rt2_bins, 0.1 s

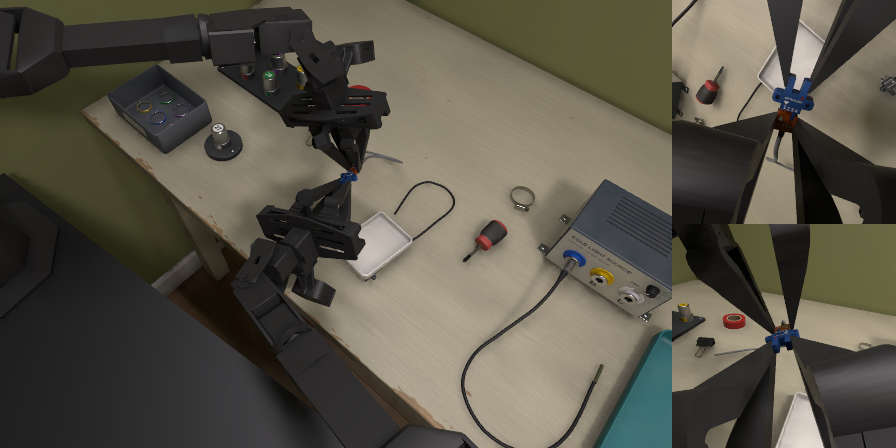R 424 52 151, 98 8 -17, 13 -92 36, 12. L 465 61 158, 4 -41 -91, -14 90 -41, 12. Camera 117 -149 664, 42 29 -86, 57 -82 0

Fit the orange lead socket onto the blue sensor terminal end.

0 128 128 128 128 128 128 246 128 128 128 128 128 128 248
